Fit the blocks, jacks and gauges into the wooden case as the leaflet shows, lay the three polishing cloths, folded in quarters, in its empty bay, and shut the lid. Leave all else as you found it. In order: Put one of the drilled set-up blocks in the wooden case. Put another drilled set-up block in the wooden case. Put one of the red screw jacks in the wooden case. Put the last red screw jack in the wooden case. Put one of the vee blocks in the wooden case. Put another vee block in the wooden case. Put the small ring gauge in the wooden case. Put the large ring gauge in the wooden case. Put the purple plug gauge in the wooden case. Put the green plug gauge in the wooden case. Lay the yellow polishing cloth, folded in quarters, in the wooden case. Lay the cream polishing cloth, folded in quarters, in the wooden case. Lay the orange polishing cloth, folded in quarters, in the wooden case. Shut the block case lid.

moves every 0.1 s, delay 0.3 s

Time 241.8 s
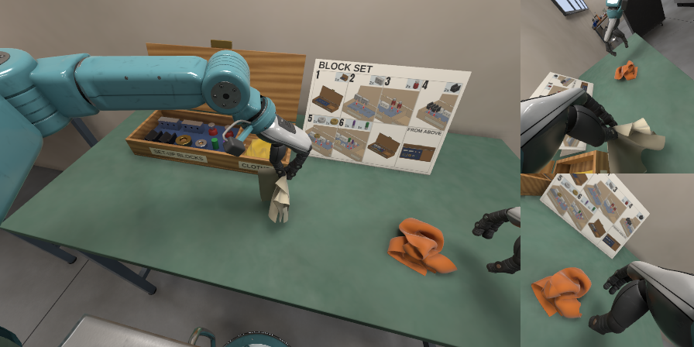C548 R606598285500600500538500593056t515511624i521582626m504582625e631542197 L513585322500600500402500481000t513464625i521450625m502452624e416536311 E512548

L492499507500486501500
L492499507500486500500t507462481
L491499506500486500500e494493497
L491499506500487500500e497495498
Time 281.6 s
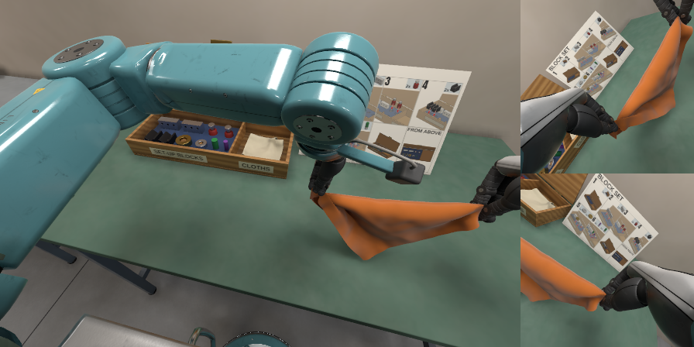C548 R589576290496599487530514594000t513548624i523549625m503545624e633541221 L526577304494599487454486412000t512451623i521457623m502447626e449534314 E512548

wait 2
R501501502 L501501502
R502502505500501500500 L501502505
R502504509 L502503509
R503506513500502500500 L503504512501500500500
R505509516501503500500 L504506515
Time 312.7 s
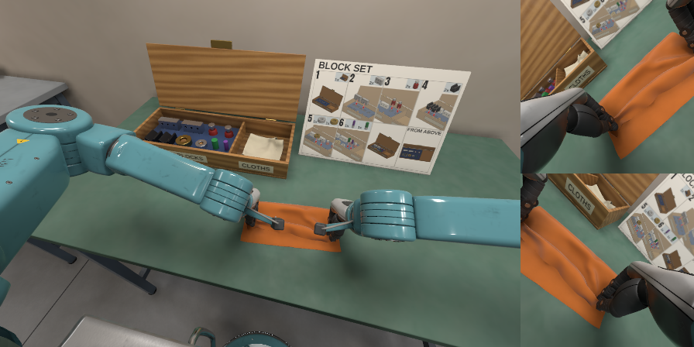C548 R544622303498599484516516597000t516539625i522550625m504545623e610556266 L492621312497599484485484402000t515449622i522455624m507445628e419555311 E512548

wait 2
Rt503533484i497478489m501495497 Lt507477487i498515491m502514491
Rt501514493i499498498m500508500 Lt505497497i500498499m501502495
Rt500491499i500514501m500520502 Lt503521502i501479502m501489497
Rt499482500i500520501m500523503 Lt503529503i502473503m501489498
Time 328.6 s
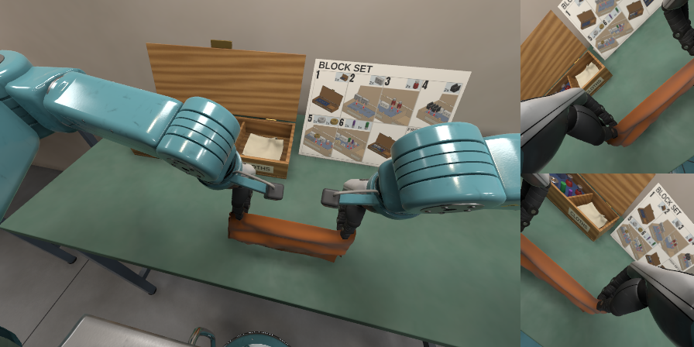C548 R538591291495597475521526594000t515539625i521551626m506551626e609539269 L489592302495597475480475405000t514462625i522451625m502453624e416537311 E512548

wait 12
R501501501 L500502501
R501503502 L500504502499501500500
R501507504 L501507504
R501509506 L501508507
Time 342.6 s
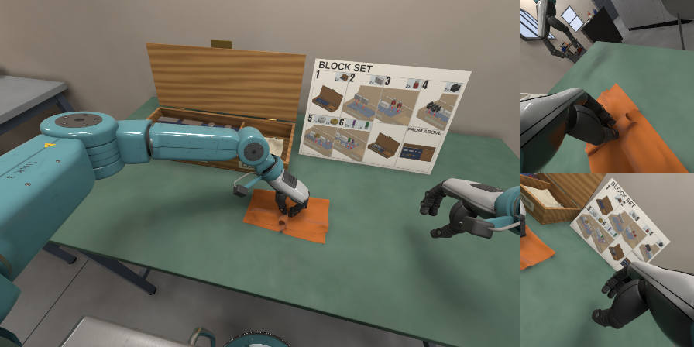C548 R584594297500600500522500598034t515522624i521571625m504572625e633543222 L518622320500600501403500524002t515465625i521449626m504448626e428558313 E512548

hold
Li497522488
Lm501509495
hold
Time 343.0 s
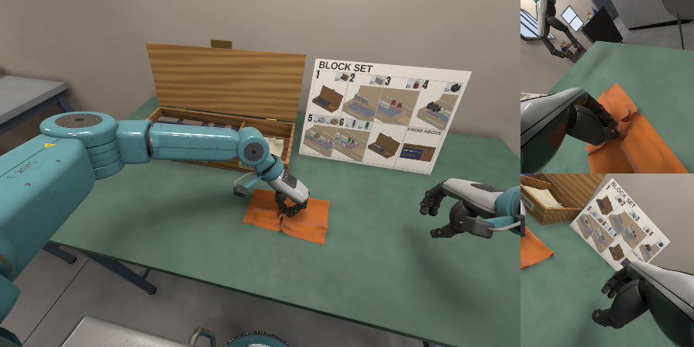C548 R584594297500600500522500598034t515522624i521571625m504572625e633543222 L518623320500600501403499524000t515462625i521450625m504451624e428558312 E512548

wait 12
L500500500
L500499500
L500494500m502509495
L499488500i498524487
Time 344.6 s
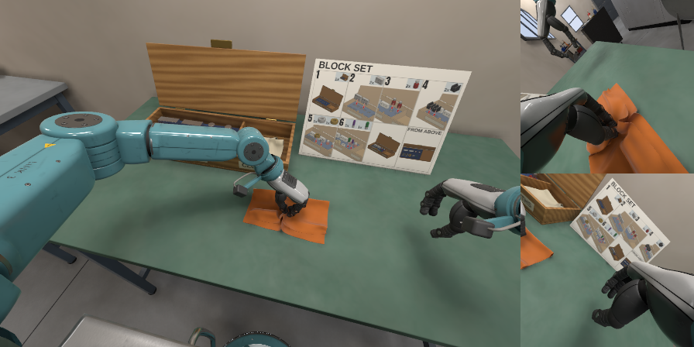C548 R584594297500600500522500598034t515522624i521571625m504572625e633543222 L518623320499600500403499524000t515462625i521450625m503452624e428558313 E512548

L499482500
L500479500
L500478500500499500500
L499478500500498500500
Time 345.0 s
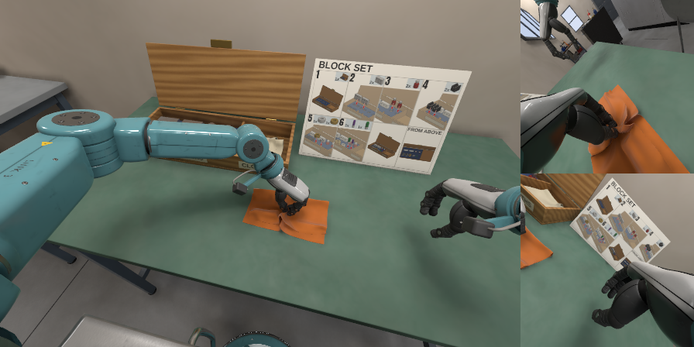C548 R584594297500600500521500598034t515522624i521571625m504572625e633543222 L518619320499600500403499524000t515462625i521450625m503452624e427556313 E512548

L499478500500497500500
L498478502500497500500e495485501
L498478502499496500500e494485500
L497478502499495500500e495487500
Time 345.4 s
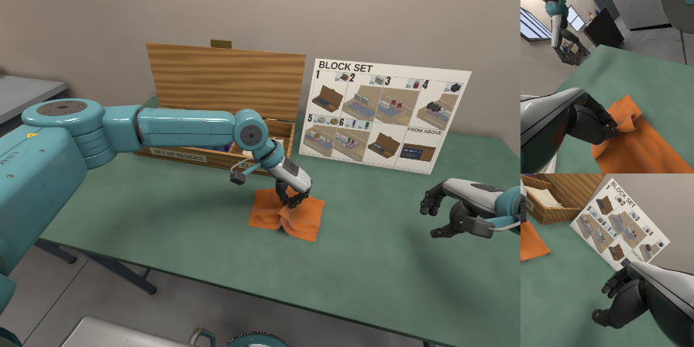C548 R584594297500600500522500598034t515522624i521571625m504572625e633543222 L518610320500600500402499522000t515462625i521450625m503452624e426551313 E512548

L496478502500494499500e492487499
L495480502500491500500
L494483504500489500500
L492488504500488500500
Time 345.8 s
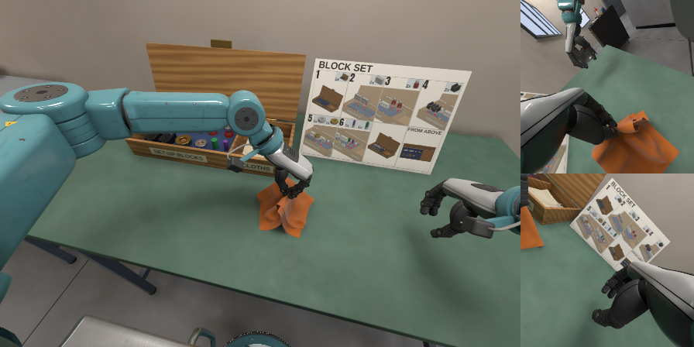C548 R584594297500600500522500598034t515522624i521571625m504572625e633543222 L516600321500600500401500516000t515462625i521450625m503452624e423545313 E512548

L491491504499487500500t505462480m502509495
R500500500 L492493504499486500500
L492494505500486500500
L492494504501487500500i497525487
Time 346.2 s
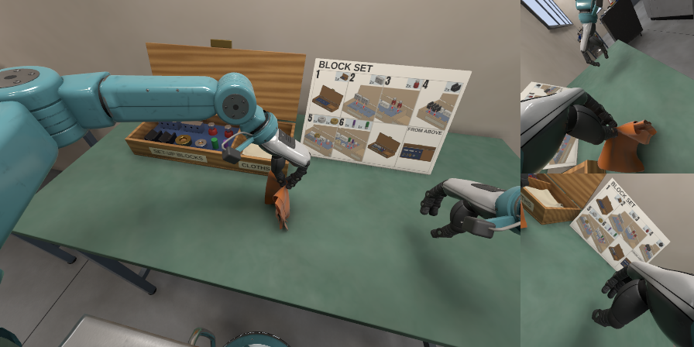C548 R584594297500600500521500598034t515522624i521571625m504572625e632543222 L514594322500600500400500502000t514461625i521449625m503452624e420541312 E512548

L492493504500487500500
L492493504500487500500
L492494505500487500500
L492494504500487500500m503510495e495492497
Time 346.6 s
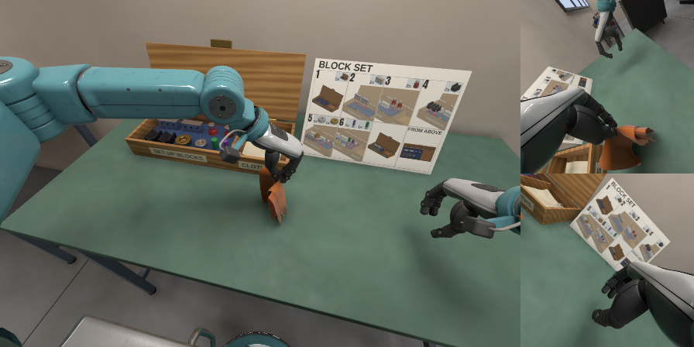C548 R584594297500600500521500598034t515522624i521571625m504572625e633543222 L510591324500600500402500479000t514461625i521450625m502452624e414538310 E512548

L493494504500489500500t506462480e495491497
L495495503500491500500
L497497502500494500500
L498499501500497501500
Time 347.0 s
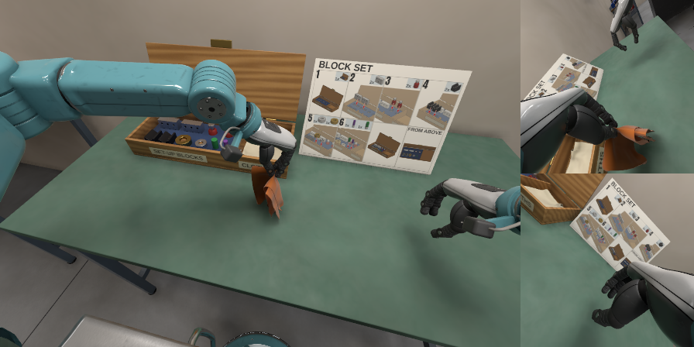C548 R584594297500600500522500598034t515522624i521571625m504572625e633543222 L507588326500600500408500461000t514461625i522450625m502453624e412535309 E512548

hold
L500500500500499500500
hold
hold
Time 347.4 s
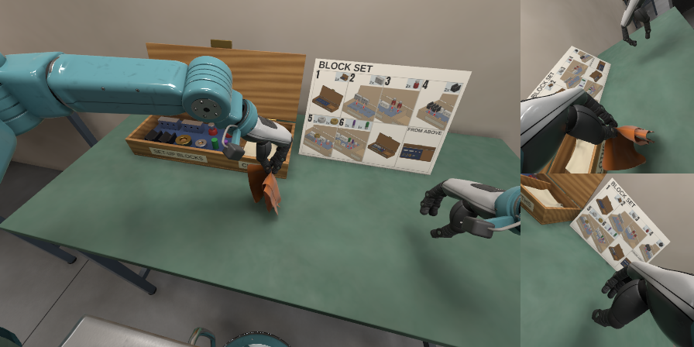C548 R584594297500600500522500598034t515522624i521571625m504572625e633543222 L505587327500600500411500454000t514461625i522450625m502453624e411534309 E512548

hold
hold
hold
hold
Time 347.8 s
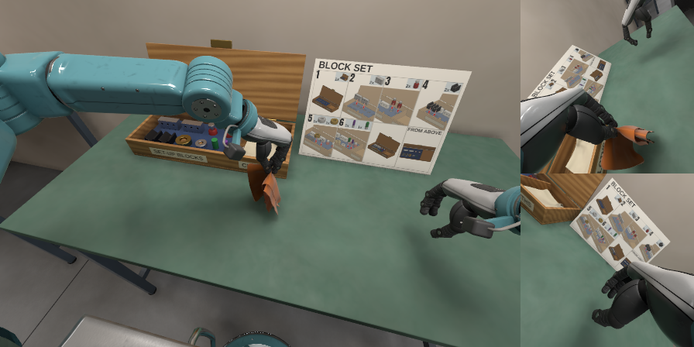C548 R584594297500600500522500598034t515522624i521571625m504572625e633543222 L505587327500600500411500454000t514461625i522450625m502453624e411534309 E512548

hold
hold
hold
hold
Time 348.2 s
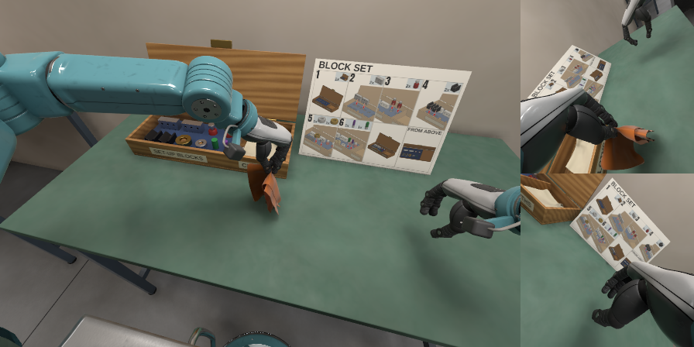C548 R584594297500600500521500598034t515522624i521571625m504572625e633543222 L505587327500600500411500454000t514461625i522450625m502453624e411534309 E512548

hold
hold
hold
hold
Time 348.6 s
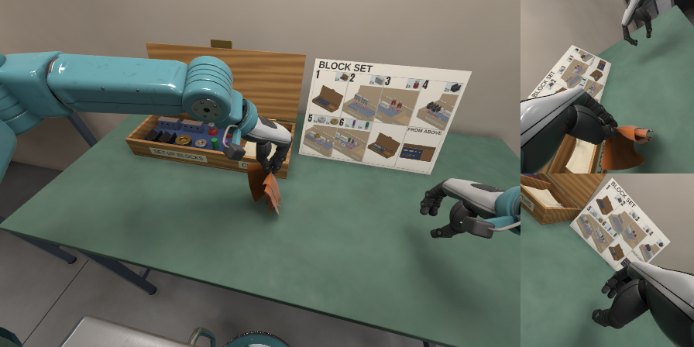C548 R584594297500600500522500598034t515522624i521571625m504572625e633543222 L505587327500600500411500454000t514461625i522450625m502453624e411534309 E512548

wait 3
L499499501500499500500
L498499502500496500500
L496499503500493500500
L495499504500491500500
L494498505501488500500
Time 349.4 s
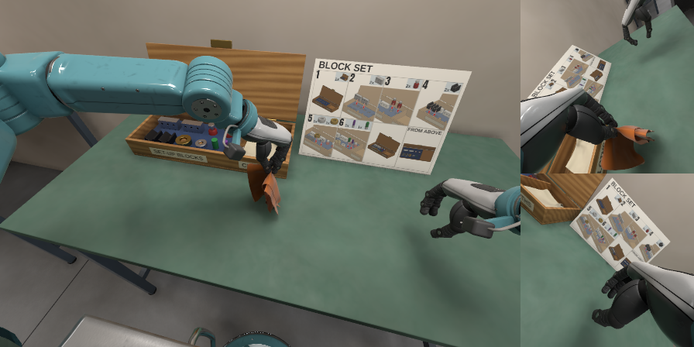C548 R584594297500600500522500598034t515522624i521571625m504572625e633543222 L505587327500600500412500453000t514461625i522450625m502453624e411534309 E512548

L493497506500486500500
L493497506500485500500
L492497507500485500500
L492497507501485500500
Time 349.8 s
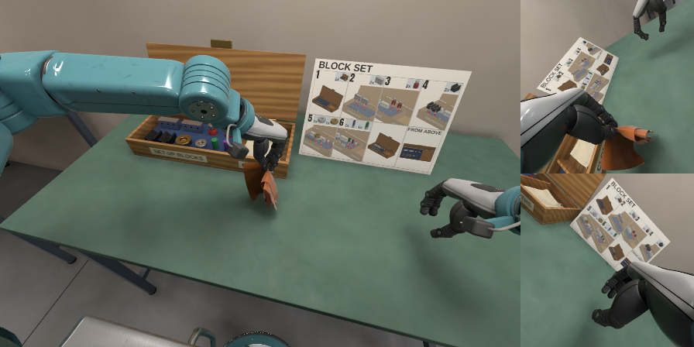C548 R584594297500600500522500598034t515522624i521571625m504572625e633543222 L503586329500600500420500440000t514461625i522450625m502453624e410533308 E512548

L492497507501485500500
L493497506500485500500
L493497507500486500500e503493500
L493497508500486501500
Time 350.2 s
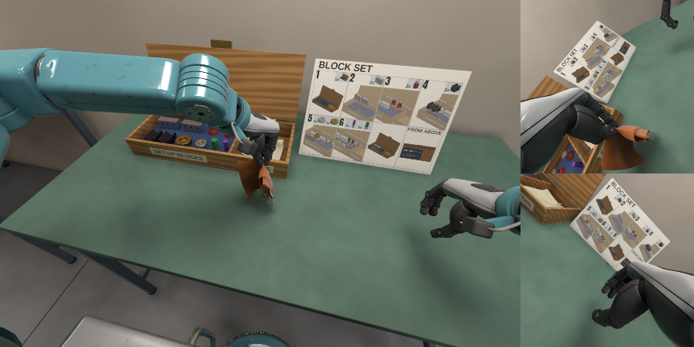C548 R584594297500600500522500598034t515522624i521571625m504572625e633543222 L500585332500600500435501424000t514461625i522450625m502453624e410533308 E512548

L493498509500485501500
L495499513500486500500
L497499518500488500500
L500500521500491500500
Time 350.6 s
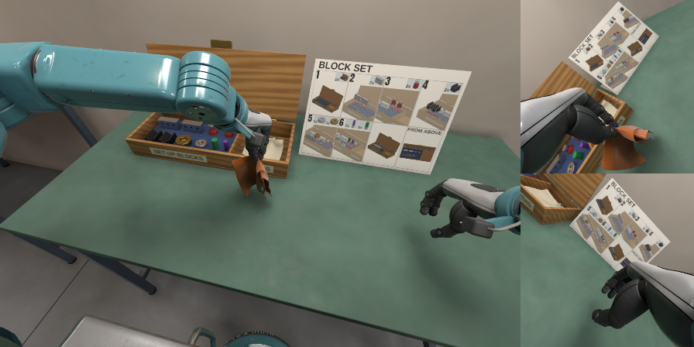C548 R584594297500600500522500598034t515522624i521571625m504572625e633543222 L496584335500600500453500412000t514461625i522450625m502453624e412531309 E512548

L502501522501494500500
L503502522501496500500
L503502522500497500500
L504503522500497500500
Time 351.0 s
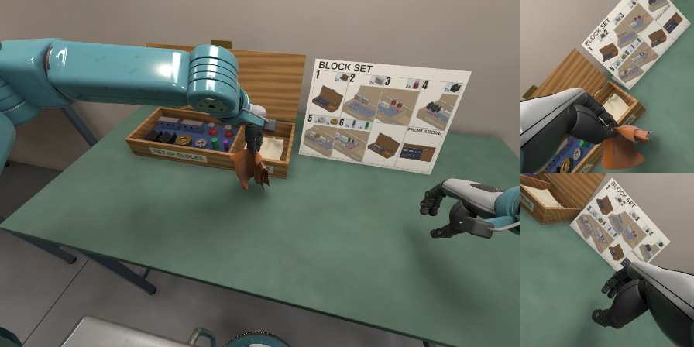C548 R584594297500600500522500598034t515522624i521571625m504572625e633543222 L496584343500600500468500405000t514461625i522450625m502453624e415531310 E512548

L504504522
L504506522501498500500e510501503
L504507521
L505508521
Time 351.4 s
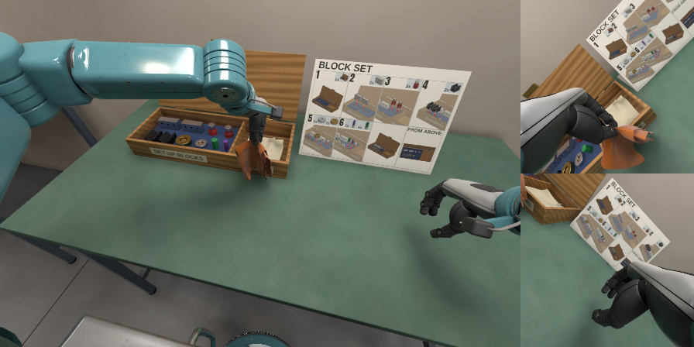C548 R584594297500600500522500598034t515522624i521571625m504572625e633543222 L497585352500600500472500404000t514461625i522450625m502453624e419533311 E512548

L504508521
L504509520500499500500
L504509520
L505511519501499500500
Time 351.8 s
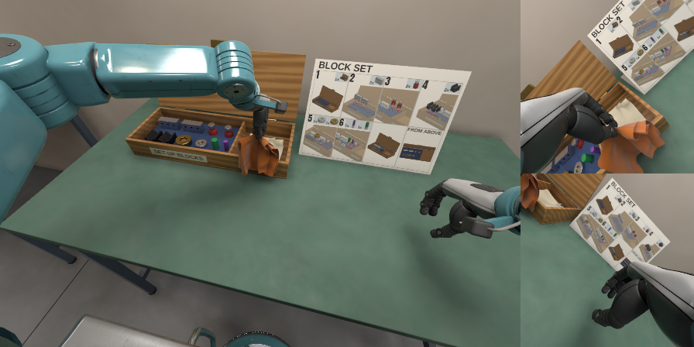C548 R584594297500600500522500598034t515522624i521571625m504572625e633543222 L499588361500600500474500404000t514461625i522450625m502453624e424534313 E512548

L505512519
L504514517502499500500
L503514516502498499500
L503515516
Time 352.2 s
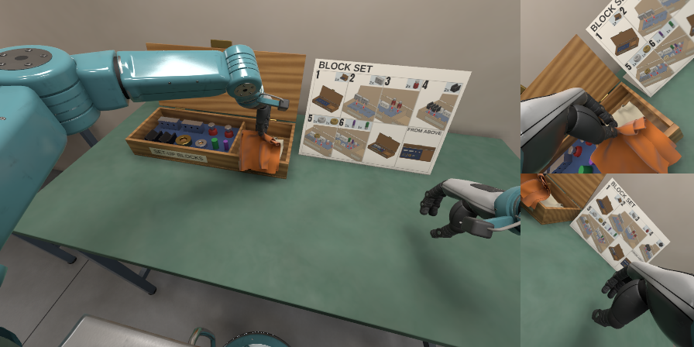C548 R584594297500600500522500598034t515522624i521571625m504572625e633543222 L501592370500600500475500403000t514461625i522450625m502453624e429538314 E512548

L504515516502499500500
L503513513502499500500
L502510510
L501507507501499499500
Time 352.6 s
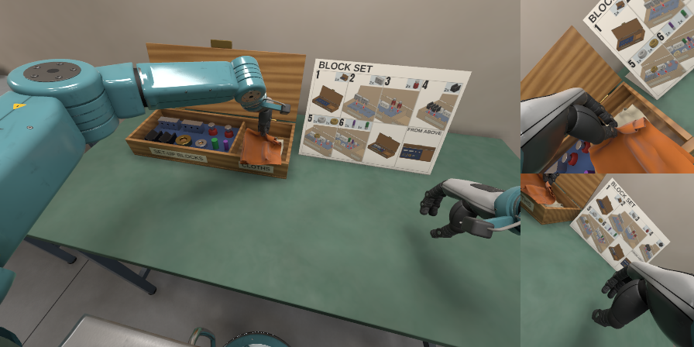C548 R584594297500600500522500598034t515522624i521571625m504572625e633543222 L503598377500600502476502403000t514461625i522450625m502453624e434542315 E512548

L501505504e503500500
L501502502
hold
hold
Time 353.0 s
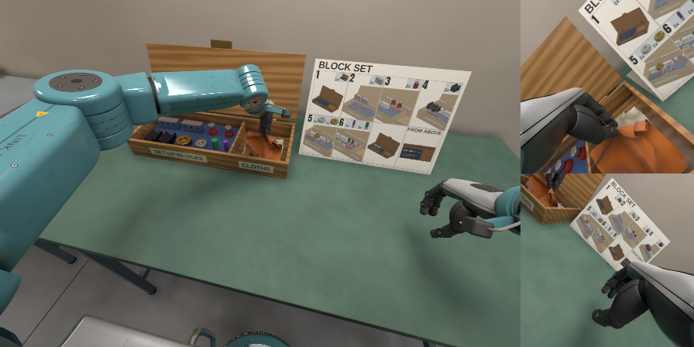C548 R584594297500600500522500598034t515522624i521571625m504572625e633543222 L503602381501600503478504403000t514461625i522450625m502453624e437544315 E512548

hold
L500501501500499500500
L500502502
L501504504500498500500
L501505506500498500500
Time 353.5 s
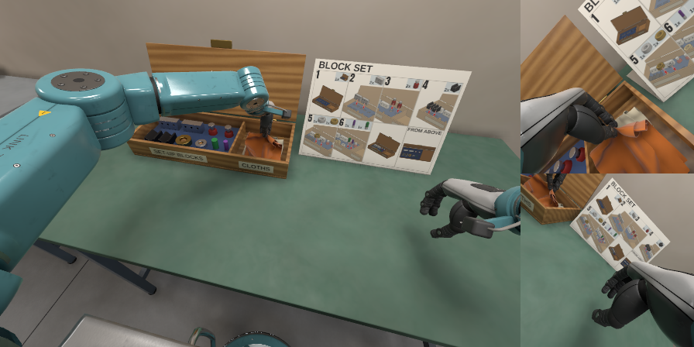C548 R584594297500600500522500598034t515522624i521571625m504572625e633543222 L504603381501600504478504402000t514461625i522450625m502453624e437544315 E512548

L501506507500497500500
L502507508500496500500
L502508509500496500500
L502508509500497500500
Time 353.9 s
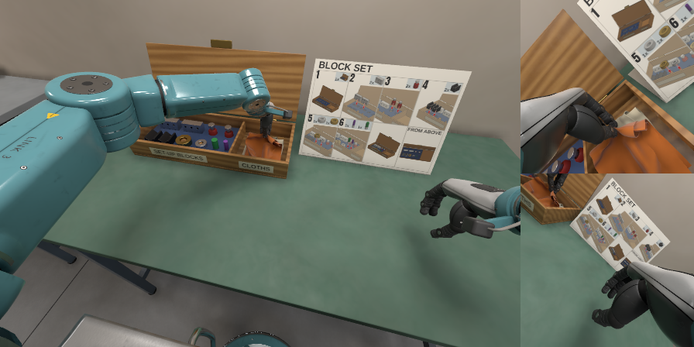C548 R584594297500600500522500598034t515522624i521571625m504572625e633543222 L504605384501600504481504402000t514461625i522450625m502453624e440545315 E512548

L501508509500496500500
L501508509501496500500
L501509509501495500500
L501509508500495500500
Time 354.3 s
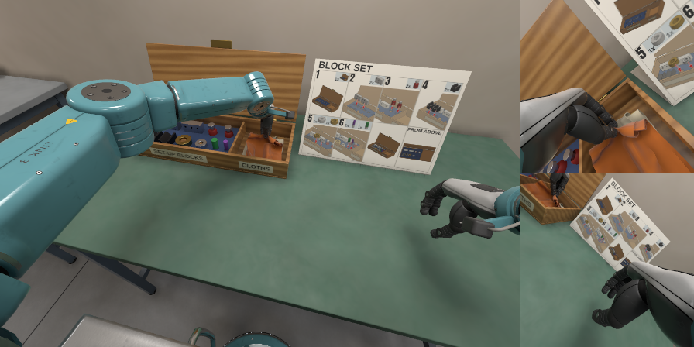C548 R584594297500600500522500598034t515522624i521571625m504572625e633543222 L505608387501600503487503401000t514461625i522450625m502453624e446548315 E512548

L502507507500495500500
L501505506
L501504504501498500500
L500502502501498500500
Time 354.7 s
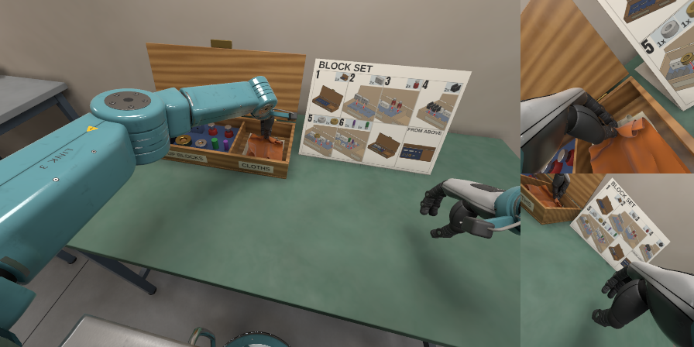C548 R584594297500600500522500598034t515522624i521571625m504572625e633543222 L505612391500600503494503400000t514460625i522450625m502453624e452551313 E512548

L500501501
hold
hold
hold
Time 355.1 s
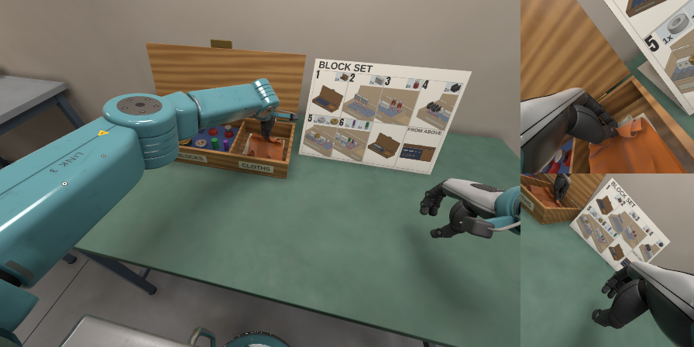C548 R584594297500600500521500598034t515522624i521571625m504572625e633543222 L505613392500600504496504400000t514460625i522450625m502453624e454552313 E512548

L500500500499500500500
Lt505471487i497517492m502505497
Lt502492496i499500498m501494500
L500499500t501508499i499487500m501486501
Lt501512500i499483501m500485501
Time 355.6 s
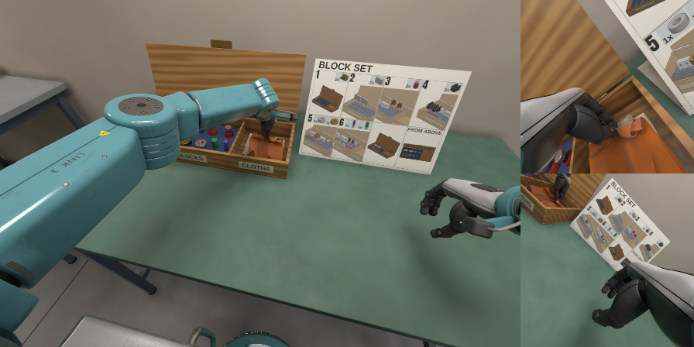C548 R584594297500600500522500598034t515522624i521571625m504572625e633543222 L505613392500600503496503400000t514461625i522450625m502452624e455552313 E512548

Lt501514500i499485499m501486501
Lt500507501i500494500m501493501
Lm501498500
Lt500499500i500502500
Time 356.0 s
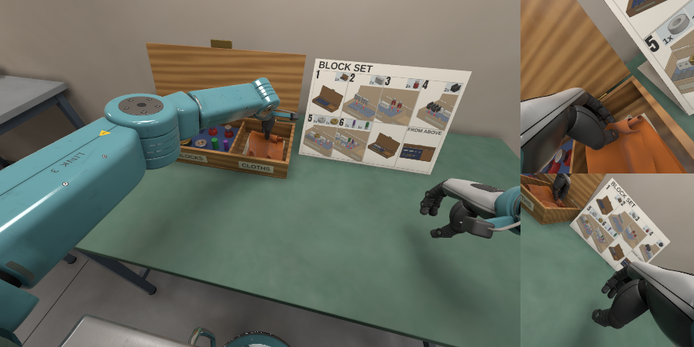C548 R584594297500600500522500598034t515522624i521571625m504572625e633543222 L505613392500600503496503400020t515470624i521435626m503437625e455552313 E512548

Lt500499500m500501500
L500500499i500501500
L500499499
hold
L500498499
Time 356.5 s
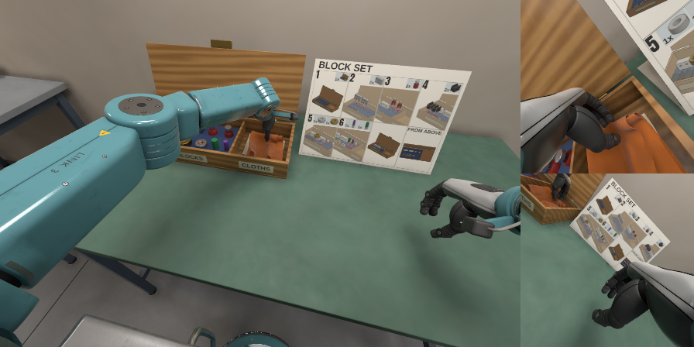C548 R584594297500600500522500598034t515522624i521571625m504572625e633543222 L505613392500600503496503400023t515472624i521435625m504434625e455552313 E512548

L500496499
L499492500
L499490500
L500487500
